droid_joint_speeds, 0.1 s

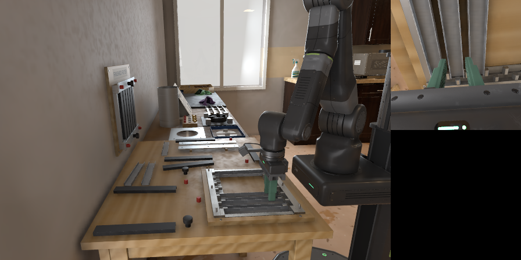R joints -38 36 119 0 25 39, 349 145 45, 0 0 -100, -1 -100 0, 32. Torso joints 459. Base. Camera 591 824 464, -2 -96 -29, -100 3 -3

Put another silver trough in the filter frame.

[0.43, 0.04, -0.31, 0.00, 0.27, 0.10, 0.71, 0.001, 0.000, 0.000, 0.00]
